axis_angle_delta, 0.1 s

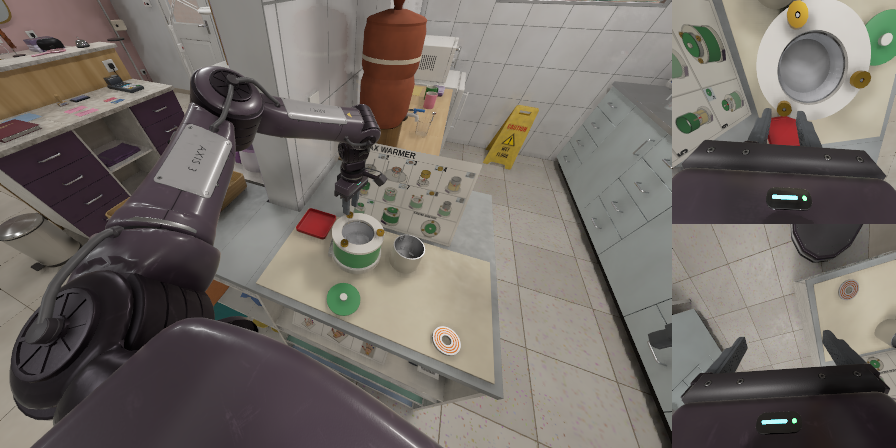R 458 -353 336, 0 0 -100, 0 100 0, 110. L 594 301 175, 0 0 -100, -100 7 0, 36. Base. Head 34 48. Camera 123 43 690, 55 37 -74, 55 -83 0

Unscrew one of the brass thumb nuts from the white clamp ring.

right position: 0.0 0.0 0.0
left position: 0.0 0.0 -0.3
base: 0.0 0.0 0.0
